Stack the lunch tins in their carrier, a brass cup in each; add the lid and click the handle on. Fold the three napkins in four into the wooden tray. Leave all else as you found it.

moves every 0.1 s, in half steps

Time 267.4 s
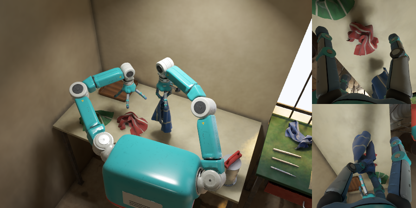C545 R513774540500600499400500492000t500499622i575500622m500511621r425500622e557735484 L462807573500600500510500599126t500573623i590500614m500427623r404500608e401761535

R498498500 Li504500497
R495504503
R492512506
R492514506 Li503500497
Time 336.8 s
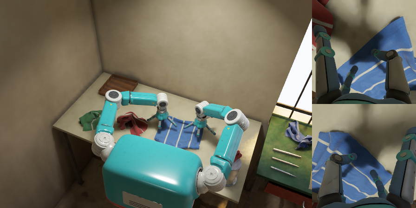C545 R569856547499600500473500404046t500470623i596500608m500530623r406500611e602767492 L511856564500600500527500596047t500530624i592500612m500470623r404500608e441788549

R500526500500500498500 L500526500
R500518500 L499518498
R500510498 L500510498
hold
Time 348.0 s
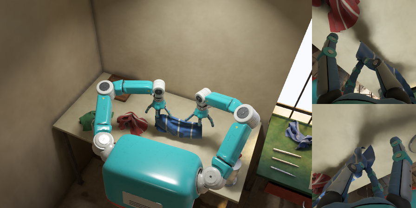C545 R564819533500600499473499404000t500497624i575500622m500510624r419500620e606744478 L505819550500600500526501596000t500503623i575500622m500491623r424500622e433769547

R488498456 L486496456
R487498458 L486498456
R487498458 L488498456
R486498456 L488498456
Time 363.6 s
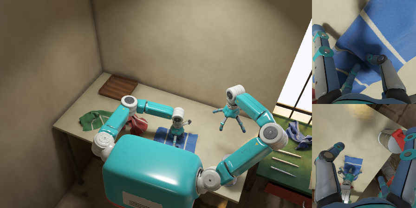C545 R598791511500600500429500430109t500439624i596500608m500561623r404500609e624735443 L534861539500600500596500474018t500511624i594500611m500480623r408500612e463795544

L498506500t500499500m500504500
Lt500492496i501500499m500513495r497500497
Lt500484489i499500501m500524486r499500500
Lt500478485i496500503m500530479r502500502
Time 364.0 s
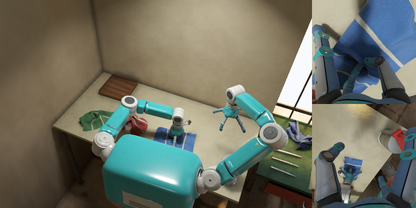C545 R598791511500600500429500430109t500439624i596500608m500561623r404500609e624735443 L534862539500600500596500474000t500504620i593500612m500490620r408500612e463795544

Li495500504m500523484r504500503
L499500498t500485489i494500504m500522484r505500504
L499502498t500485489i495500504r505500504
Li495500504r504500503
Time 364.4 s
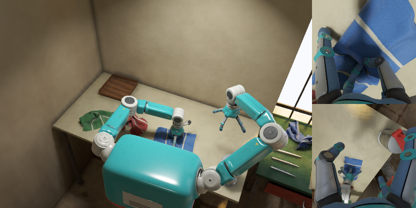C545 R598791511500600500429500430109t500439624i596500608m500561623r404500609e624735443 L534862539500600500596500474000t500503620i587500616m500490620r412500616e463795544

L498504500i495500503
Li498500501
Li499500501
Li497500501
Li497500501
Li499500501
Li497500502
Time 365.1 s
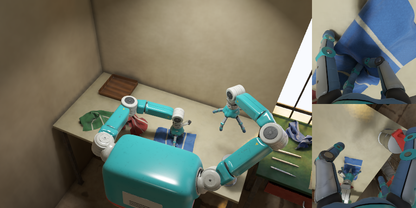C545 R598791511500600500429500430109t500439624i596500608m500561623r404500609e624735443 L534862539500600500596500474000t500503620i582500619m500490620r415500617e463795544

Li497500502
Li500500499
Li501500499
Li500500499
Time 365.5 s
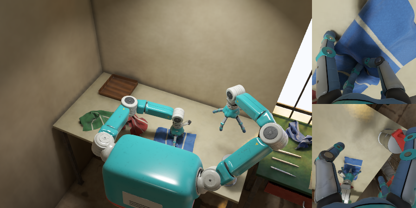C545 R598791511500600500429500430109t500439624i596500608m500561623r404500609e624735443 L534862539500600500596500474000t500503620i579500620m500490620r415500617e463795544

Li497500501
Li496500502
L499498498i497500502
L499492498
L498480500
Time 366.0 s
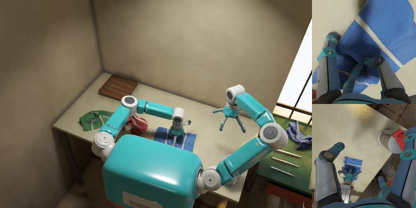C545 R598791511500600500429500430109t500439624i596500608m500561623r404500609e624735443 L534861539500600500596500474000t500503620i576500622m500490620r415500617e463795544

L500468500i499500500
L500464498
L499466498
L499466498500502500500
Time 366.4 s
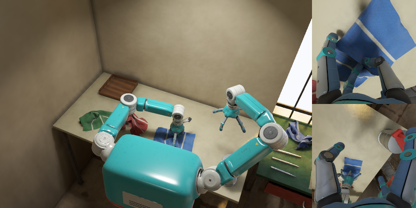C545 R598791511500600500429500430109t500439624i596500608m500561623r404500609e624735443 L534854539500600500596500474000t500503620i575500622m500490620r415500617e463791545

L500466498
L500466498
L499466498
L499466498
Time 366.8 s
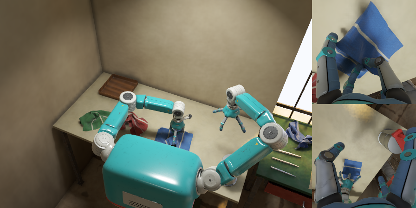C545 R598791511500600500429500430109t500439624i596500608m500561623r404500609e624735443 L534847539500600500596500473000t500503620i575500622m500490620r415500617e462787545

L499468498
L500476498
L500484498
hold
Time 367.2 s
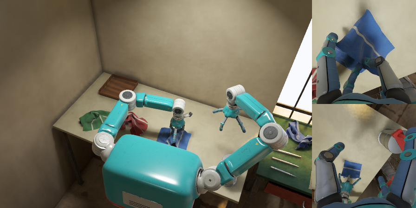C545 R598791511500600500429500430109t500439624i596500608m500561623r404500609e624735443 L534843539500600500596500473000t500503620i575500622m500490620r415500617e462785545

hold
hold
L499488498
L499478498
L499466498
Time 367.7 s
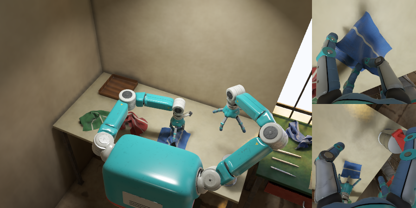C545 R598791511500600500429500430109t500439624i596500608m500561623r404500609e624735443 L534841539500600500596500473000t500503620i575500622m500490620r415500617e462784545

L497460497
L497456497
L497454497
L499454498
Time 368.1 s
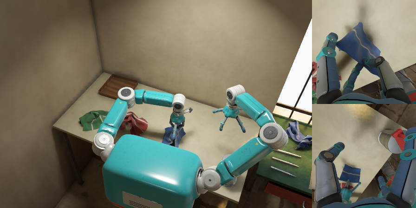C545 R598791511500600500429500430109t500439624i596500608m500561623r404500609e624735443 L533832539500600500596500473000t500503620i575500622m500490620r415500617e461779545

L497456497
L497456497
L497456495
L499466498
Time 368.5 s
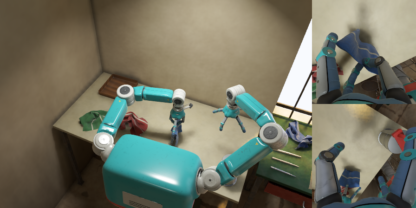C545 R598791511500600500429500430109t500439624i596500608m500561623r404500609e624735443 L533823538500600500596500473000t500503620i575500622m500490620r415500617e461774544

L499478498
hold
hold
L500498500
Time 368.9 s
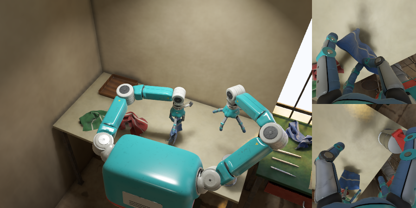C545 R598791511500600500429500430109t500439624i596500608m500561623r404500609e624735443 L533821538500600500596500473000t500503620i575500622m500490620r415500617e461773544

hold
hold
hold
hold
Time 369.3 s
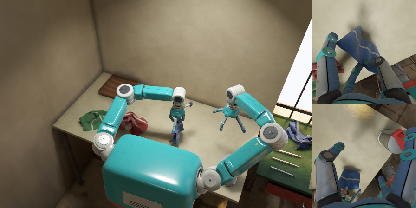C545 R598791511500600500429500430109t500439624i596500608m500561623r404500609e624735443 L533821538500600500596500473000t500503620i575500622m500490620r415500617e461773544

hold
hold
L499496498
hold
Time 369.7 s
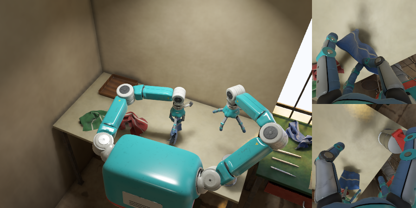C545 R598791511500600500429500430109t500439624i596500608m500561623r404500609e624735443 L533821538500600500596500473000t500503620i575500622m500490620r415500617e461773544

hold
hold
hold
hold
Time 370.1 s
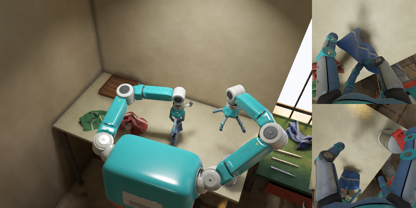C545 R598791511500600500429500430109t500439624i596500608m500561623r404500609e624735443 L533821538500600500596500473000t500503620i575500622m500490620r415500617e461773544

hold
hold
hold
hold
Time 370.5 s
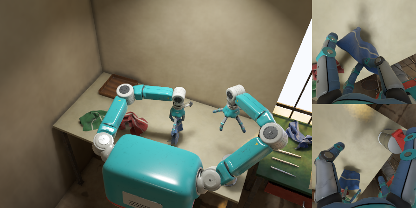C545 R598791511500600500429500430109t500439624i596500608m500561623r404500609e624735443 L533821538500600500596500473000t500503620i575500622m500490620r415500617e461773544

hold
hold
hold
hold
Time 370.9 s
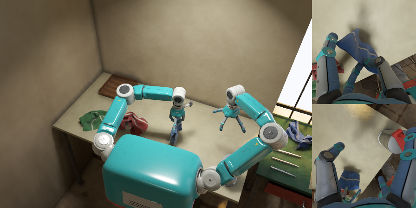C545 R598791511500600500429500430109t500439624i596500608m500561623r404500609e624735443 L533821538500600500596500473000t500503620i575500622m500490620r415500617e461773544

hold
hold
hold
hold
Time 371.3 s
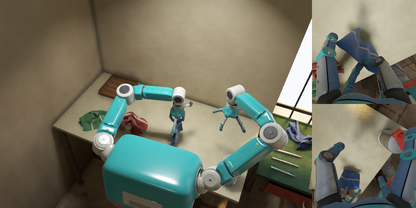C545 R598791511500600500429500430109t500439624i596500608m500561623r404500609e624735443 L533821538500600500596500473000t500503620i575500622m500490620r415500617e461773544

hold
hold
L500496498
L500490498
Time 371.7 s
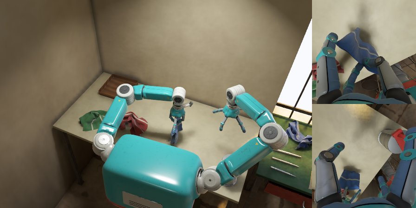C545 R598791511500600500429500430109t500439624i596500608m500561623r404500609e624735443 L533821538500600500596500473000t500503620i575500622m500490620r415500617e461773544

L500480498
L498468500
L498460500
L500458498
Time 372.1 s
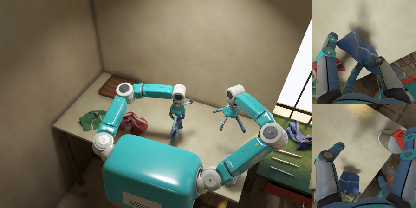C545 R598791511500600500429500430109t500439624i596500608m500561623r404500609e624735443 L533815538500600500596500473000t500503620i575500622m500490620r415500617e461770544

L500458498
L500468498
L499480498
L499490498
